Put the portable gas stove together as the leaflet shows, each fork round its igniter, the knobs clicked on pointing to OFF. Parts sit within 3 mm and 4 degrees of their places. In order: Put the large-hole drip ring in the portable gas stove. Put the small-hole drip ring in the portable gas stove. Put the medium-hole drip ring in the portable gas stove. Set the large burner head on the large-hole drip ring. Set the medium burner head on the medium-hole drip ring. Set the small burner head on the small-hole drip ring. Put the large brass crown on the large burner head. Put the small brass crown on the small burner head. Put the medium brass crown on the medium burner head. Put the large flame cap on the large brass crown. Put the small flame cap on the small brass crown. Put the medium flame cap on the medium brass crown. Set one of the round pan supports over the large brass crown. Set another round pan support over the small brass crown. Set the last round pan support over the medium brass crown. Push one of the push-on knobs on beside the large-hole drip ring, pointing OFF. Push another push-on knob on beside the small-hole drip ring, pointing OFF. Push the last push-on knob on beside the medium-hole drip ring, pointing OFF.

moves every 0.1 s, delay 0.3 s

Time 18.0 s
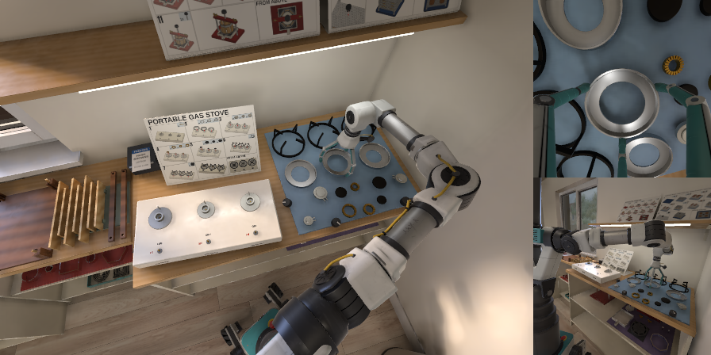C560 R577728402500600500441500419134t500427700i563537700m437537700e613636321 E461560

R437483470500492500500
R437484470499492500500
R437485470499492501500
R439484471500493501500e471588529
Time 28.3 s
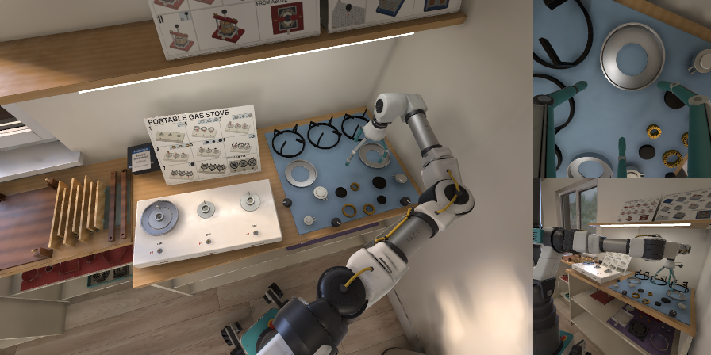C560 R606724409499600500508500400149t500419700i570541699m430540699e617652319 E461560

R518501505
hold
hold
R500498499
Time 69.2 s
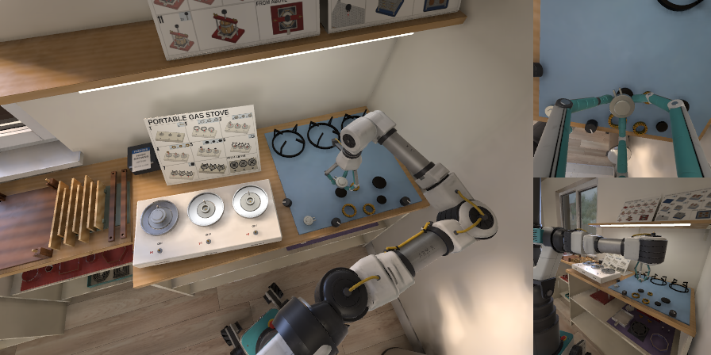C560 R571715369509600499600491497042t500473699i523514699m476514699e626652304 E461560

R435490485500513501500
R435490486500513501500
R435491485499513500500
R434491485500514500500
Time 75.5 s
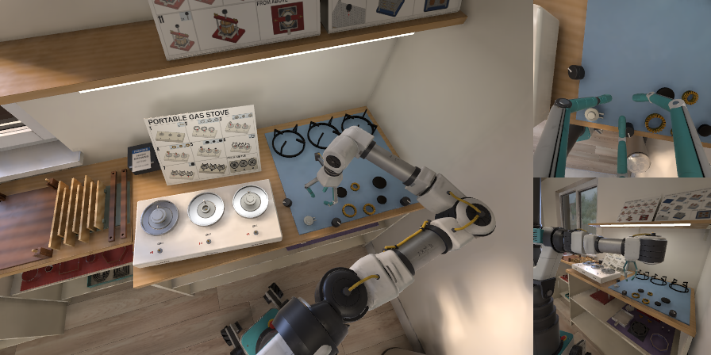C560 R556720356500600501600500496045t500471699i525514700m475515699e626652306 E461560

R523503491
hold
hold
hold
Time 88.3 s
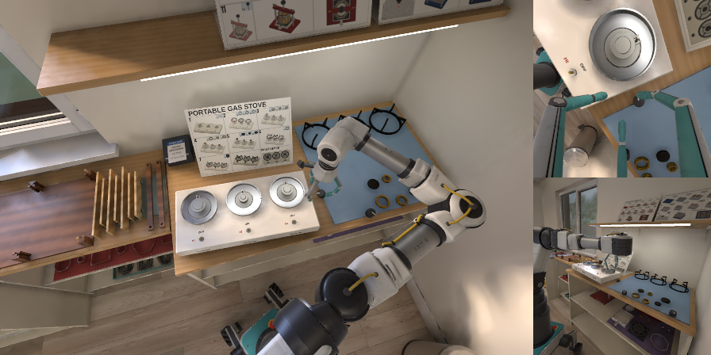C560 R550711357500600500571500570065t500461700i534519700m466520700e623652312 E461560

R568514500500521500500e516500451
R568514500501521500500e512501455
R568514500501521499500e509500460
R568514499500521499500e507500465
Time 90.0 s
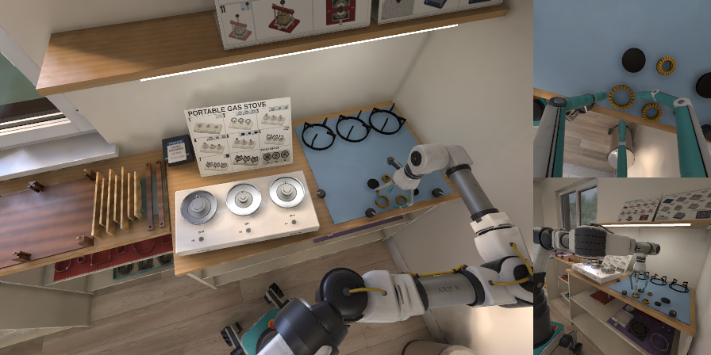C560 R621727357501600500600499503065t500461700i534519700m466520700e636650268 E461560

hold
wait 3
R498509500
R497519501500500501500
R498525501
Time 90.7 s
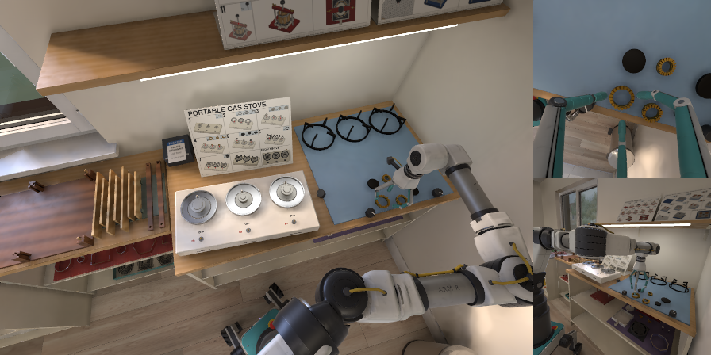C560 R620726357501600500600499503065t500461700i534519700m466520700e635650268 E461560

R498522501e500510506
R499514500
hold
hold
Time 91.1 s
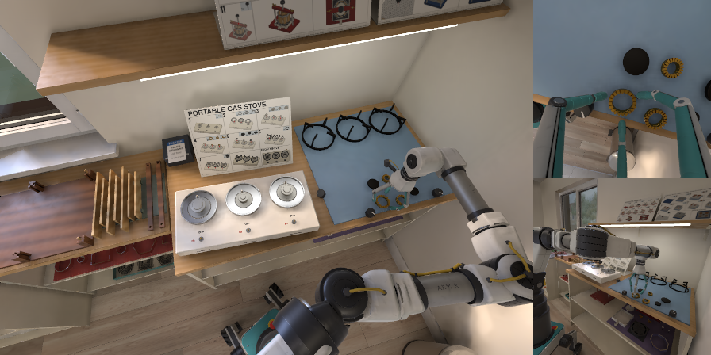C560 R620733358500600500600500503065t500461700i534519700m466520700e635651269 E461560

Rt500503500i497499500m503499500
Rt500509500i492496500m507496500
Rt500502500i497498500m503498500
Rt500507498i488494498m511494498
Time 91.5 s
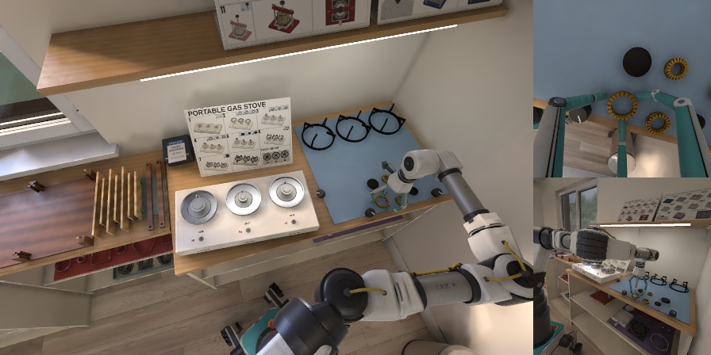C560 R620736358500600500600500503065t500461700i534519700m466520700e636653270 E461560

Rt500513496i481489495m519489495
Rt500518496i477487494m523487494
Rt500516497
hold
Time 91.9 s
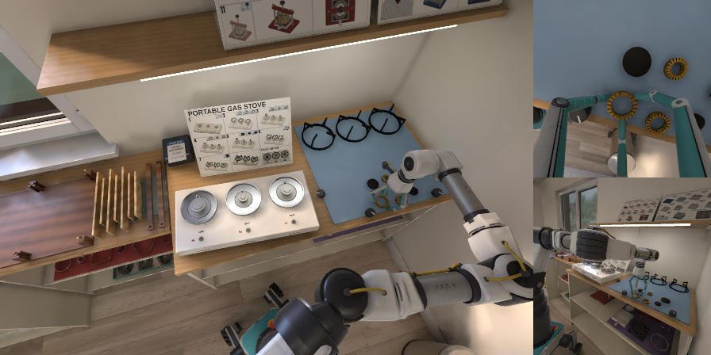C560 R620736358500600500600500503053t500468699i528516699m471517699e635653270 E461560

Rm521487494
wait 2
R499487499
R496475499
R482465498
R464464497e499494509
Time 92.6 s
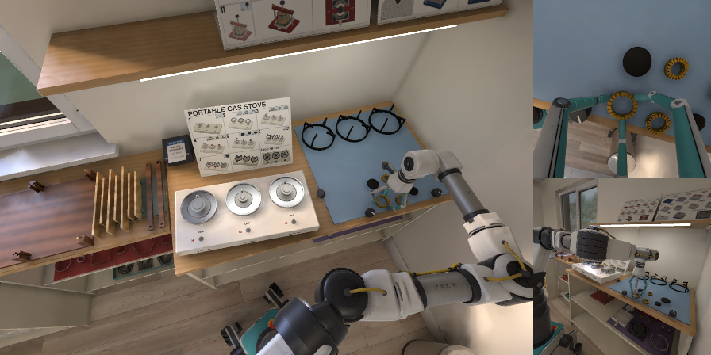C560 R620736358500600500600500503050t500469699i528516699m472517699e635653270 E461560

R447470496e498497515
R437477496e497500522
R433482495e496498526
R432484495e495500530
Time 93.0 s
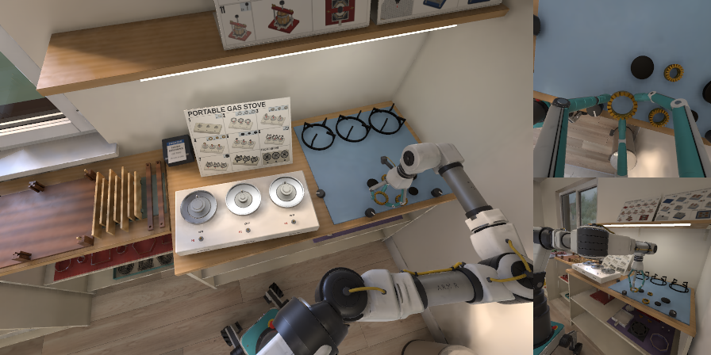C560 R612725358500600500600500503050t500469699i527516699m472517699e635650270 E461560

R432485494e494500533
R431485494e492502538
R431485495e489501543
R431485494e486503547
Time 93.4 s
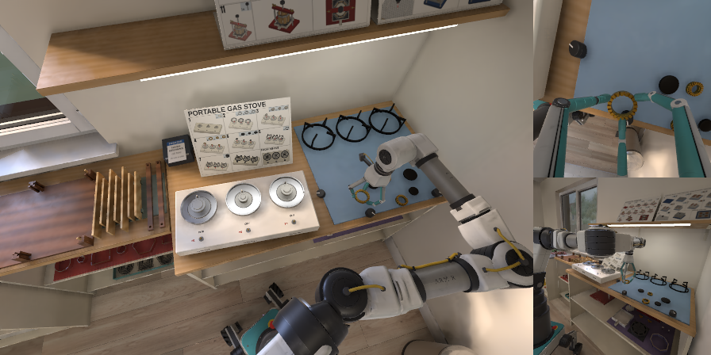C560 R590719357500600500600500503050t500469699i527516699m472516699e635649277 E461560

R432485494
R432485494
R431486494
R431487494
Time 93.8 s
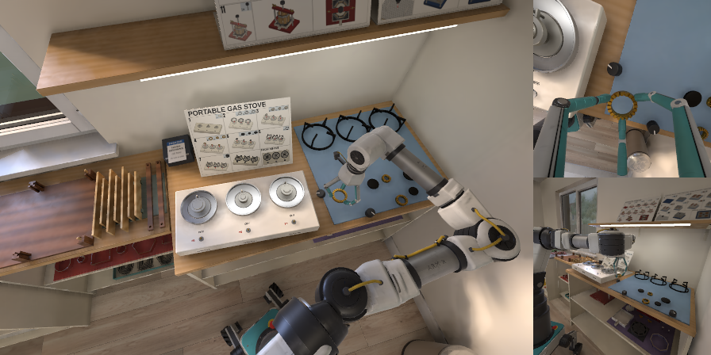C560 R567715356500600500600500503050t500469699i527516699m472516699e631650291 E461560

R430489494
R431490494
R431492494
R430493494
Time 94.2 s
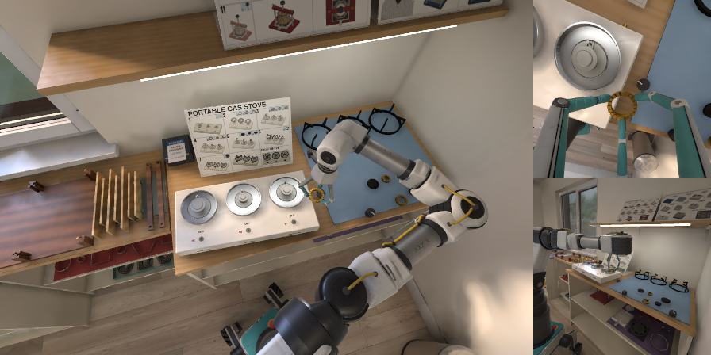C560 R544711354500600500600500503050t500469699i527516699m472516699e623651311 E461560

R430495494
R430496494
R431496494e439503541
R431496494e437500536
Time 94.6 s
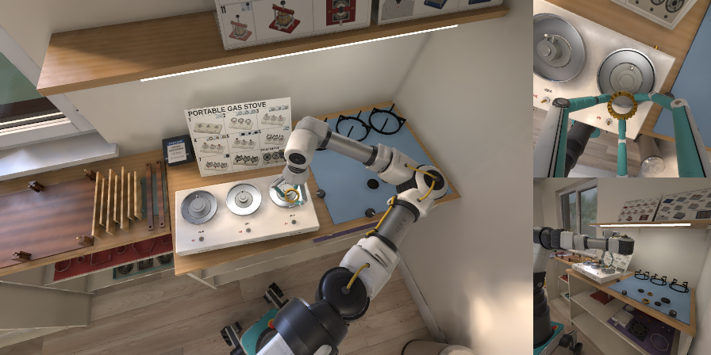C560 R520708353500600500600500503050t500469699i527516699m472516699e607653331 E461560

R430496494
R430496494
R430497493
R431497494
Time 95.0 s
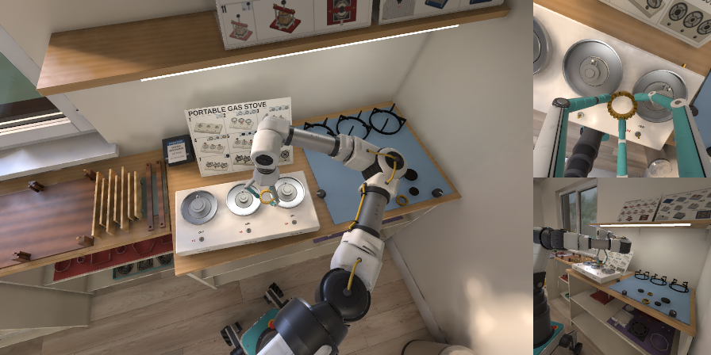C560 R500708352500600500600500503050t500469699i527516699m472516699e586654347 E461560

R431497494
R431496494
R431496494e435495504
R431496494
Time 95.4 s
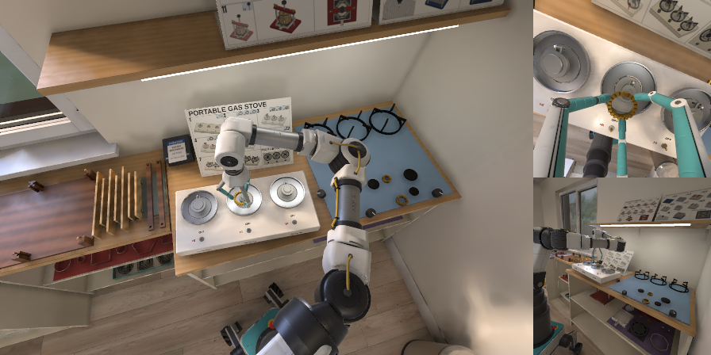C560 R473707350500600499600500503050t500469699i527516699m472516699e562655356 E461560

R436497494
R443497494
R457497495
R471497497
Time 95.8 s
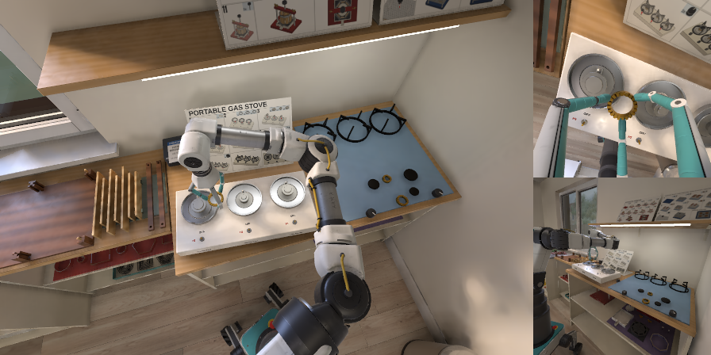C560 R450706349501600499600499503050t500469699i527516699m472516699e538653358 E461560

R484498498
hold
hold
hold
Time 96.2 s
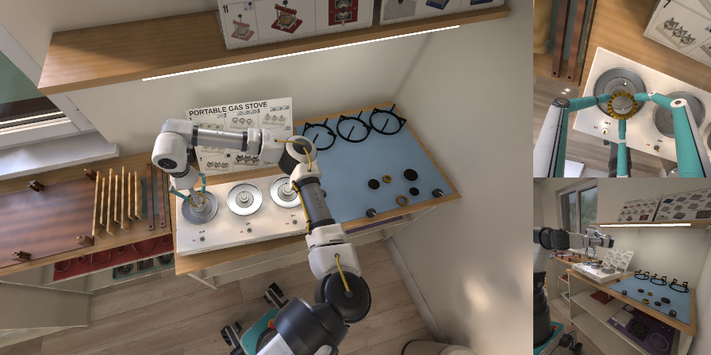C560 R436706348500600499600500503050t500469699i527516699m472516699e523652357 E461560

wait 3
R501499498
hold
R501499498
hold
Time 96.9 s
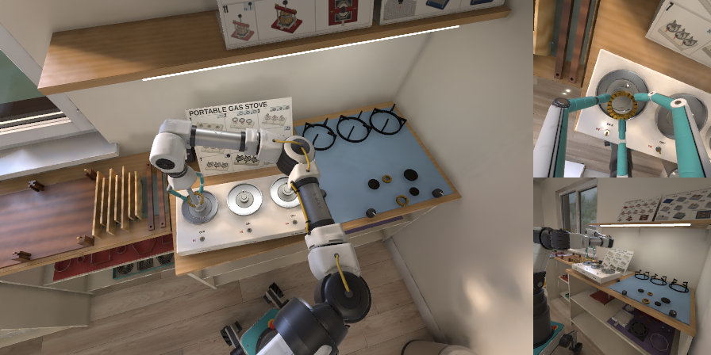C560 R435706348500600500600500503050t500469699i527516699m472516699e522652357 E461560

hold
R500507497
R500515497
R500520497
R500519498
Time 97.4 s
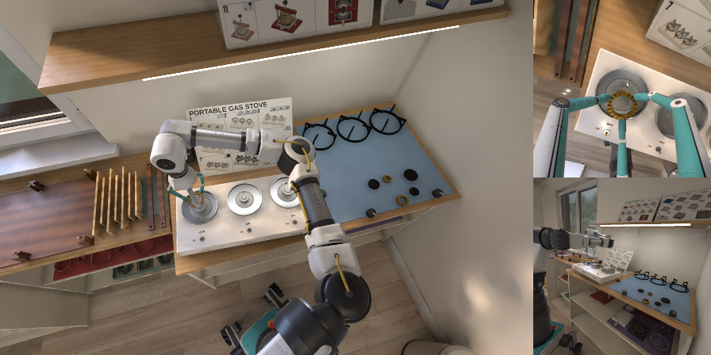C560 R435706348500600500600500503050t500469699i527516699m472516699e522652357 E461560

R500515498
R500512498
hold
hold
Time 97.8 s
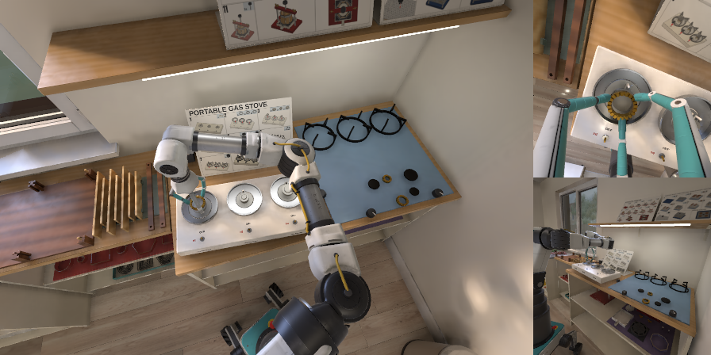C560 R435713348500600500600500503050t500469699i527516699m472516699e522655357 E461560

hold
R500500498t500511498i484492496m515489496
Rt500504499i495497499m505496499
Rt500499500i501500500m499500500
Rt500499500i501501500m499501500
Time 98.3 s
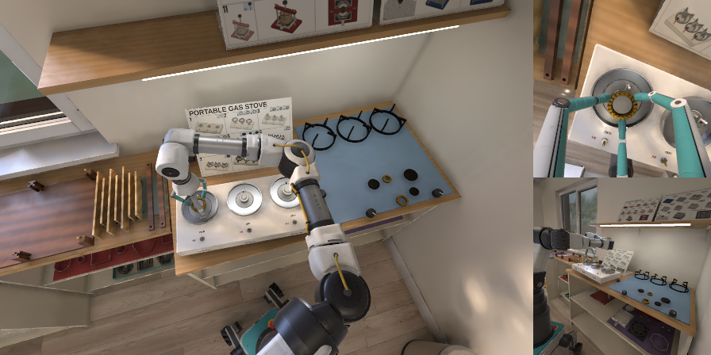C560 R435715348500600500600500503050t500469699i527516699m472517699e523656357 E461560

Rt500498500i501501500m499501500
Rt500498500i502501500m498501500
Rt500495500i504502500m496502500
Rt500495500i504502500
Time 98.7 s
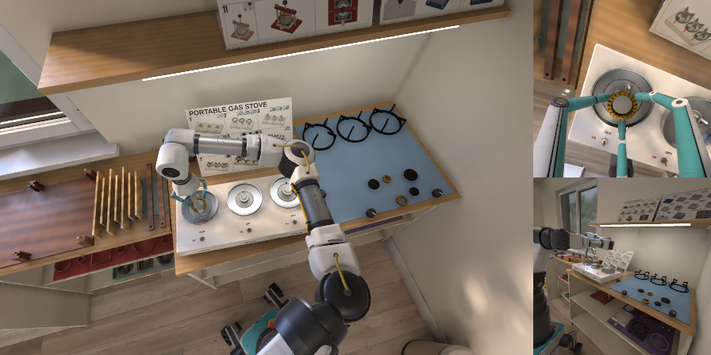C560 R435715348500600500600500503054t500467699i529517699m470517699e523656357 E461560

hold
Rt500498501
R500496499
R500486499
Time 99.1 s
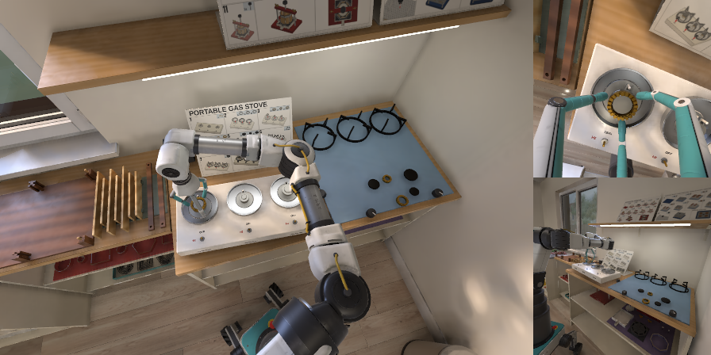C560 R435715348500600500600500503064t500462699i533519699m467519699e523657357 E461560

R503475500
R518470502500501499500
R537473506t500503500i498499501m502499501
R554483509500502500500t500505500i496498501m504498501
R564492511500502500500t500505500i496498500m504498500
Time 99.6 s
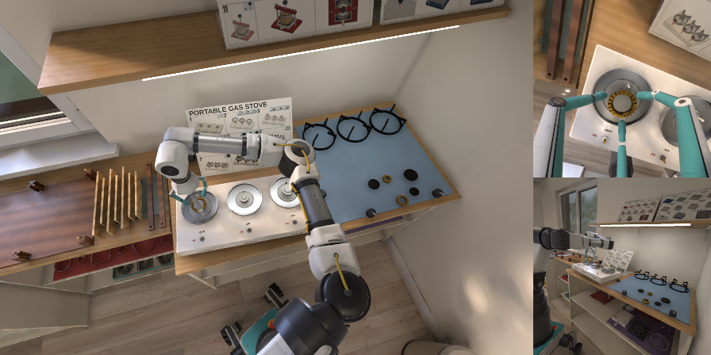C560 R435713348500600500600500503065t500461700i534519699m467519699e523655357 E461560

R568498512500502500500t500505500i495497500m505497500
R568501512t500505500i495497500m505497500
R568502512500502499500t500505499i494497499m506497499
R568502511t500502500i498499500m502499500
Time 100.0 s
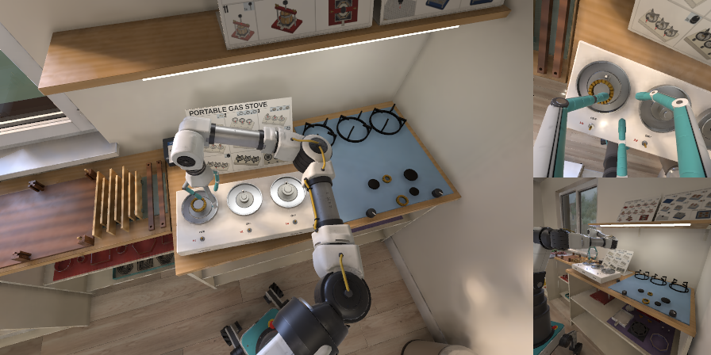C560 R451705351499600500600501501057t500465700i530518700m470518700e537653359 E461560

R569501511500502499500
R569501511e568500480
R569501511500502499500e569498475
R568501512
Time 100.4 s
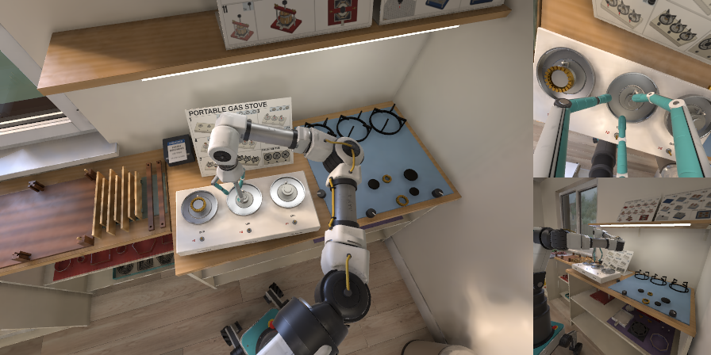C560 R474706355499600500600501499045t500471699i525514699m475514699e560654356 E461560

R568501512500502499500
R568501512
R568501512499502499500
R568501512
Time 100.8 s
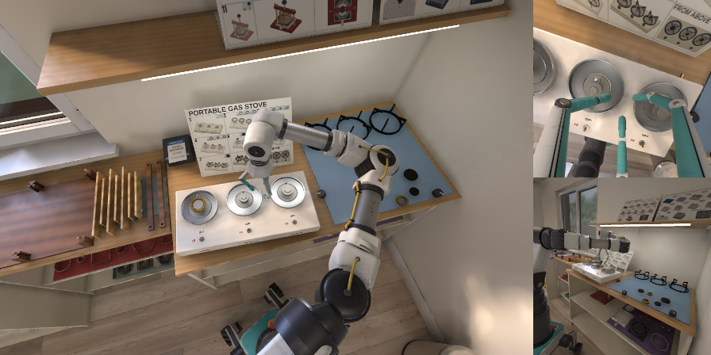C560 R497707359500600501600500497046t500470700i525515700m475515700e583654348 E461560

R568501512500502500500
R569502511
R568504511500502500500
R568507512
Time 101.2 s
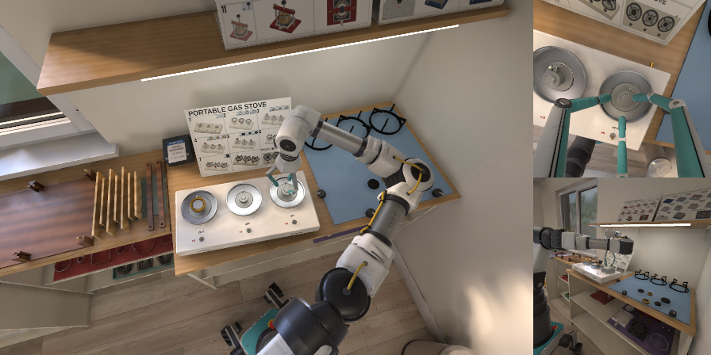C560 R520708364500600500600500495046t500470700i525515700m475515700e603653336 E461560

R567510512500502499500e532498457
R567511512
R567511512501502499500
R568512511
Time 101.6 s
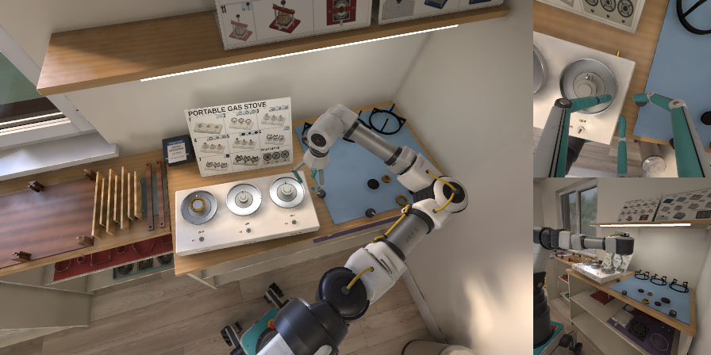C560 R544710368499600499600500493046t500470700i525515700m475515700e617651320 E461560

R568512512500502500500
R568512511500502500500e514499470
R567512512
R567513512501502499500
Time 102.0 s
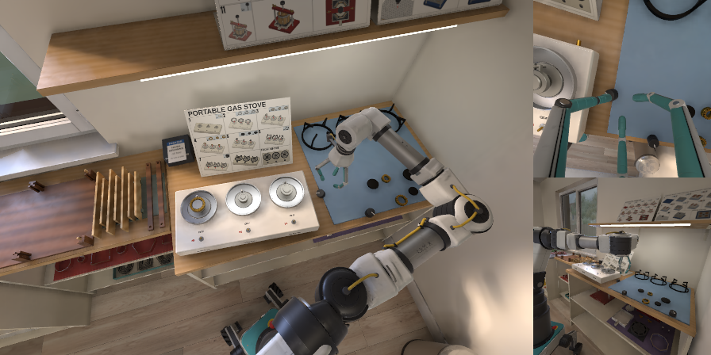C560 R566714373500600500600500491046t500470700i525515700m475515700e625651306 E461560

R567512512
R568512511501502499500e505501487
R567512511e503503492
R566512511501502500500e501504498
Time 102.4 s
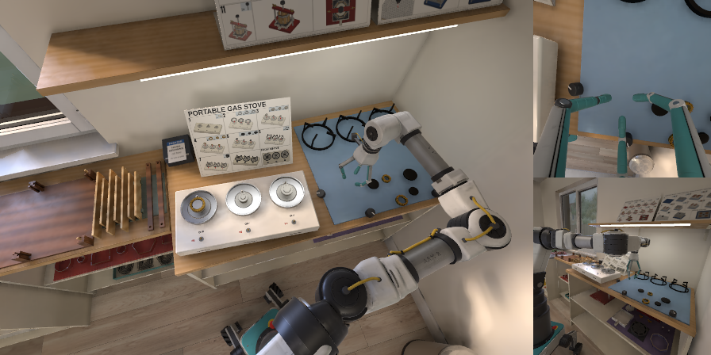C560 R590719377499600499599500489046t500470700i525515700m475515700e629650297 E461560

R563512511e499502503
R557510510e498503506
R544507507501501499500
R530504505
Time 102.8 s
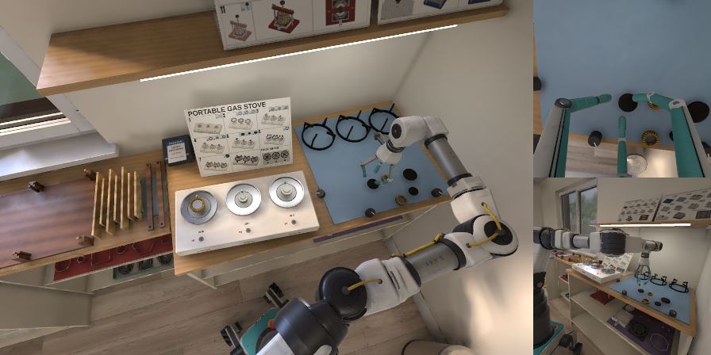C560 R613723381499600500599501487046t500470700i525515700m475515700e631650293 E461560

R516502502
R507500500
hold
hold
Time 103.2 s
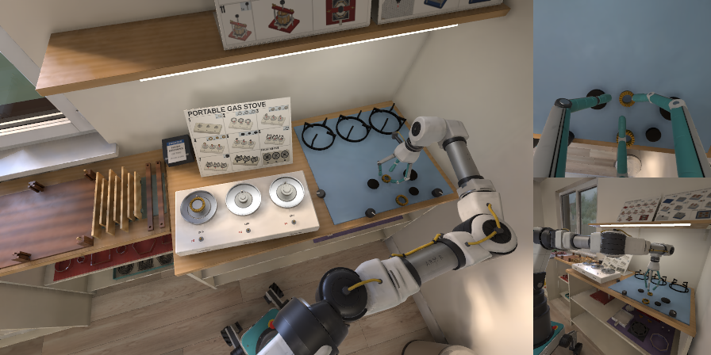C560 R629727384499600500599501486046t500470700i525515700m475515700e630650293 E461560

hold
hold
hold
hold
R499498499
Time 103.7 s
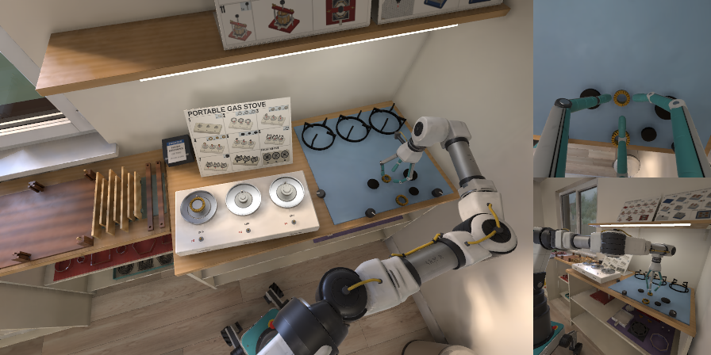C560 R631727384500600500599500485046t500470700i525515700m475515700e630650293 E461560

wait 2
R498508499
R497518500499500500500
R497523501
R498521500
R499513499
hold
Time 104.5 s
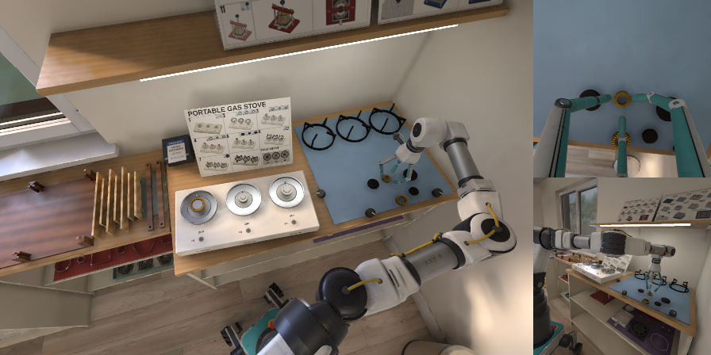C560 R631728385500600500599500485046t500470700i525515700m475515700e630650294 E461560

hold
Rt500503500i498498500m502498500
Rt500509500i493495500m507496500
Rt500502499i498498499m502499499
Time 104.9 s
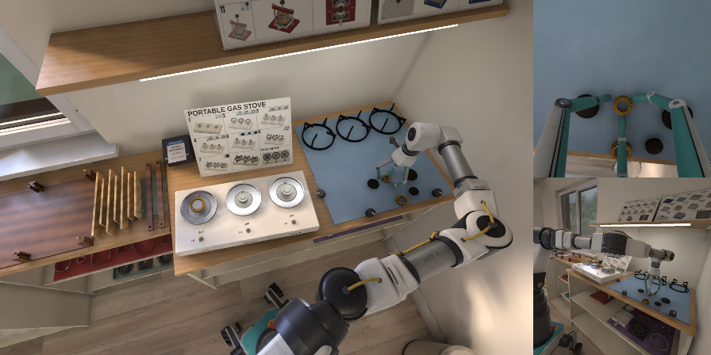C560 R630735385500600499599500485046t500470700i525515699m475515700e630651295 E461560

Rt500507498i489494497m509495497
Rt500511497i483490495m516491495
R500499499t500516495i479488493m521488493
hold
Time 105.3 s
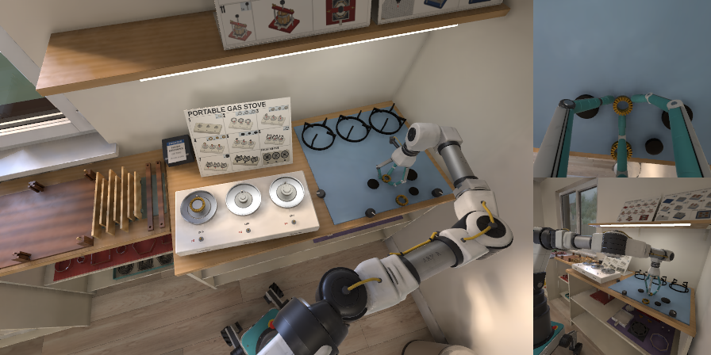C560 R631735385500600500599500485036t500476699i522513700m479512700e630651295 E461560

Rt500514496
hold
hold
R498486498e499502503
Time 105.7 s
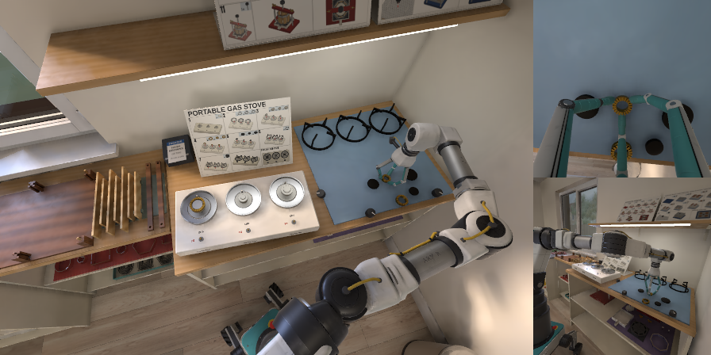C560 R631736385500600499599500485031t500478698i520511698m481511698e630651295 E461560

R494474498e500501500
R479467495
R461468491
R445474487
R436480486e499498501
